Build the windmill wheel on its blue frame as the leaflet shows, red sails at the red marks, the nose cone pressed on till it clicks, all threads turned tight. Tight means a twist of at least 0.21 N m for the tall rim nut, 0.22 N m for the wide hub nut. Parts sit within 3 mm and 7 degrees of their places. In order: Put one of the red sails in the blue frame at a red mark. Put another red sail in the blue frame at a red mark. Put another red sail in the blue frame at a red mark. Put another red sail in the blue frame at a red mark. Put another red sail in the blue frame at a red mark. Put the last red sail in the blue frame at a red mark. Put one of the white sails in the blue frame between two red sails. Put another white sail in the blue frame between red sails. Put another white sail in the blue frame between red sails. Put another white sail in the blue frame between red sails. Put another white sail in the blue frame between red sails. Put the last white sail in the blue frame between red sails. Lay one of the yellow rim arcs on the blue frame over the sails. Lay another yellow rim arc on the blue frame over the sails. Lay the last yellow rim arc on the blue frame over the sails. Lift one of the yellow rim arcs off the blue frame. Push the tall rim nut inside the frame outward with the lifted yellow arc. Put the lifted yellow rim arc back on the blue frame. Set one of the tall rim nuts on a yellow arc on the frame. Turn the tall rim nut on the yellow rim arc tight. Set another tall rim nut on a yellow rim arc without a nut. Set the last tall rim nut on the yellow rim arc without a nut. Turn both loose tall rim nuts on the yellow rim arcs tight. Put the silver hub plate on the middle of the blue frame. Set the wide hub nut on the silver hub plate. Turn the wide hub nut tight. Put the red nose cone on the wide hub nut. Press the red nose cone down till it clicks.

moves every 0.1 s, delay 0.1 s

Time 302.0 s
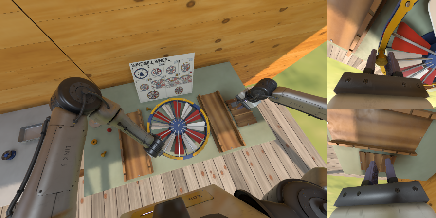C569 R612655314499600500444500583022e653572254 L491676255499600500585501552027e440572282 E485569

L500499500500559500500e499500500
L501499500500559500500e501497501
L501498500500559500500e500499500
L501498500500558500500e503498500
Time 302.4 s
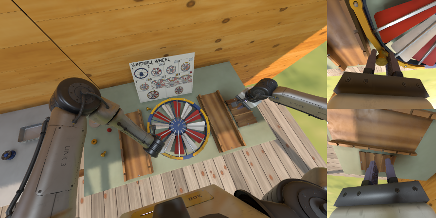C569 R612655314499600500444500583022e653572254 L491676255499600500596501472027e440572282 E485569

L501498500499559500500e500498500
L501498500499559500500e502495501
L501498500500558499500e503494501
L502498500500558499500e516487502
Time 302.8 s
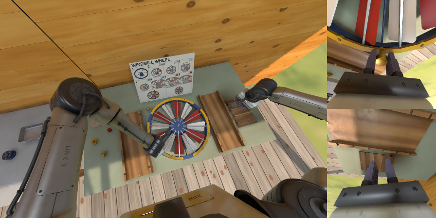C569 R612655314499600500444500583022e653572254 L490676255499600500545501411027e441571283 E485569

L502498499500543499500
L502498499499520500500
hold
hold
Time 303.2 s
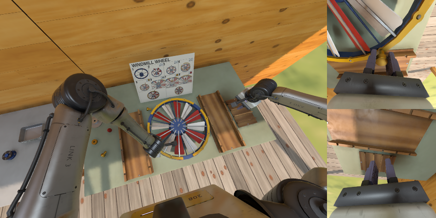C569 R612655314499600500444500583022e653572254 L490676255499600501498500400027e446568283 E485569

L502498499500500499510
L502498499500500499507
hold
hold
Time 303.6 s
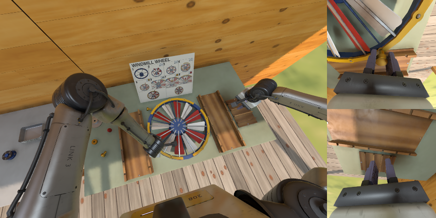C569 R612655314499600500444500583022e653572254 L491676255499600501497501400027e446568283 E485569

hold
hold
L499500501500499500500
L500500500500482500500e471522496
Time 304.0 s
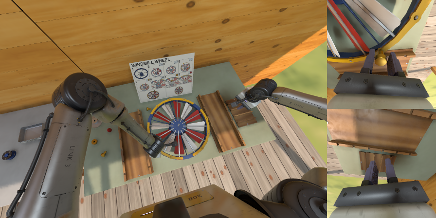C569 R612655314499600500444500583022e653572254 L491676255500600500498500400034e446568283 E485569

L500500500500458500500e451541490
L498501499499441500500
L498500500500436500500
L500500501500437501500
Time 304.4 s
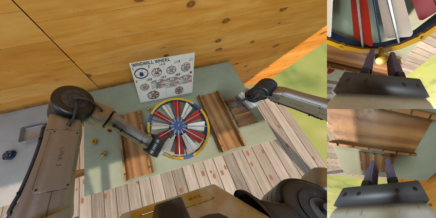C569 R611655314499600500444500583022e653572254 L491676255500600500555500416034e432579280 E485569

L500500500500437501500
L500501500500437500500
L500501500500437500500
L500500500500436500500
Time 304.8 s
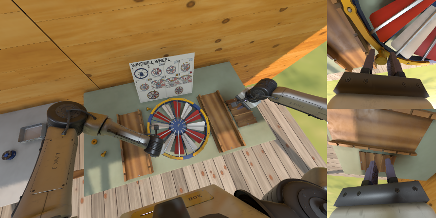C569 R612655314499600500444500583022e653572254 L491676255499600499600501501034e418596272 E485569

L500500500501436500500
L500501500500437501500
L500501500500437501500
L500500500500437500500
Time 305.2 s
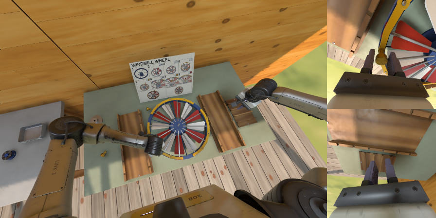C569 R612655314499600500444500583022e653572254 L491676255499600499570501572034e413606265 E485569

L500500500501437500500
L499500500500437500500
L500500500500437500500
L500500500500437500500e499527475
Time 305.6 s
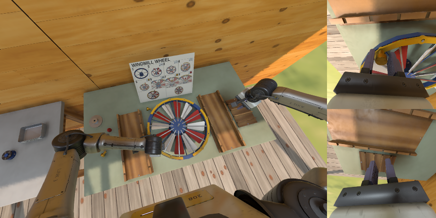C569 R612655314499600500444500583022e653572254 L491676255500600499477501597034e409622251 E485569

L500501500500437501500
L500501500500437501500
L500501500500437500500
L500500500501436500500
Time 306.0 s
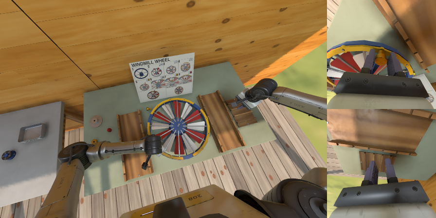C569 R612655314499600500444500583022e653572254 L491676255500600499410501543034e410633240 E485569

L500500500501437501500e509525471
L500500500500455501500
L500500500500479500500
hold
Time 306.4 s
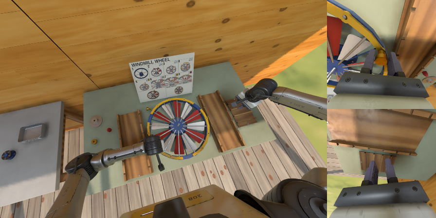C569 R612655314499600500444500583022e653572254 L491676255500600499402500481034e413640231 E485569

hold
L501500500500500500466
hold
L500500500
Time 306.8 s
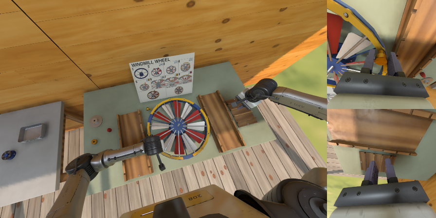C569 R612655314499600500444500583022e653572254 L491676255500600500402500480034e413640231 E485569

hold
hold
hold
L499500500500501500500
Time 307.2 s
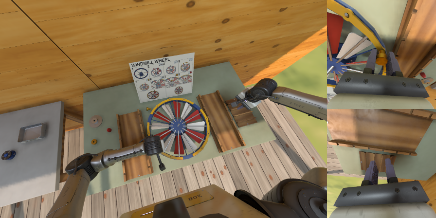C569 R612655314499600500444500583022e653572254 L491676255500600500402500480027e413640231 E485569

L499500500500518500500
L499500500500542500500
L499500500500559500500e491475530
L499500500500563500500
